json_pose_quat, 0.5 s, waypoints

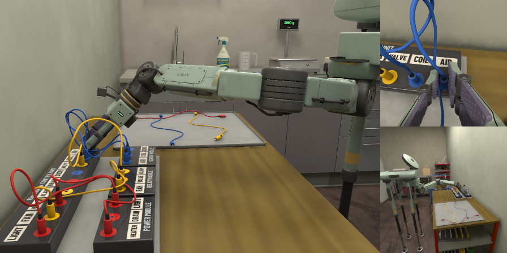R 959 0 72, 71 7 -70, 10 -99 0, 15. Base. Camera 768 894 357, -9 -96 -27, -100 9 0
{"arm": {"position": [0.959, 0.000, 0.072], "rotation": [0.021, -0.921, -0.047, -0.387], "gripper": 0.015}, "base": [0.000, 0.000, 0.000]}

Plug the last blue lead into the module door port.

{"arm": {"position": [0.862, -0.023, 0.166], "rotation": [-0.012, -0.940, 0.041, -0.337], "gripper": 0.023}}
